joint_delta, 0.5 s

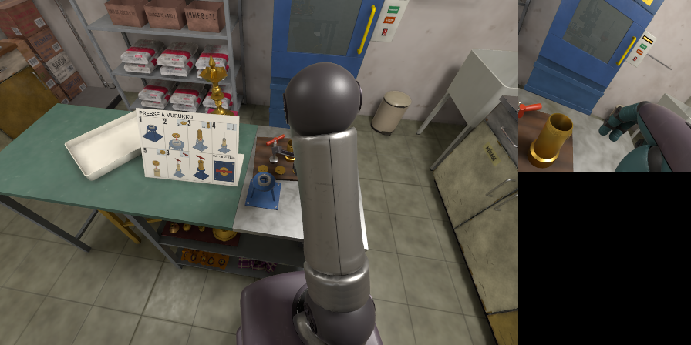R joints -10 37 -17 119 20 -33 11, 590 -86 167, 40 -6 -92, 79 -48 38, 67, tips 15 6 124, 24 87 125, 6 89 125, -10 40 66, -21 39 60. Torso joints 792. Base. Head -6 52. Camera 17 146 810, 61 -7 -79, -10 -99 0

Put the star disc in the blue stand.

R536663531389493506523495t500503500i500498500m500497500r500500500l500499500 B500500500
